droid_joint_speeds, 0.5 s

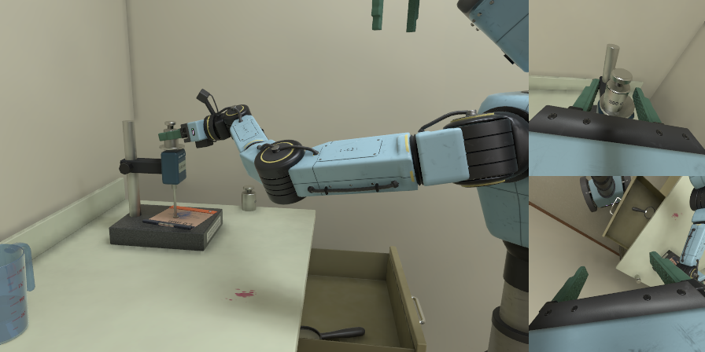R joints 151 -10 -116 41 155 -115 51, 355 34 696, 0 0 -100, 0 100 0, 110. L joints 73 33 -57 62 -1 -57 -114, 753 416 428, 84 50 -21, 51 -86 0, 60. Torso joints 348. Camera -324 891 619, 78 -57 -26, -59 -81 0

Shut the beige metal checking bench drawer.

[0.00, 0.00, 0.00, 0.00, 0.00, 0.00, 0.00, 0.00, -0.13, 0.20, 0.04, 0.68, 0.07, -0.46, 0.02, 0.40, 0.000]
